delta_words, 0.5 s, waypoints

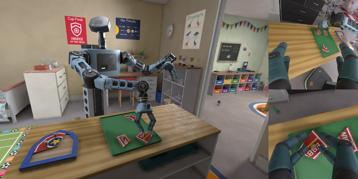R 72 390 575, 8 87 -48, -98 0 -18, 26, tips 19 -21 131, 19 21 131, -19 21 131, -19 -21 131. L 265 170 978, -26 53 -81, -90 -44 -1, 112, tips 19 66 131, 19 -66 131, -19 -66 131, -19 66 131. Base. Camera 1241, 1 30 96, 100 -3 0

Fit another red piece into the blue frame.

R down 4 cw 1 close 1i500500500m500500500r500500500 L right 0
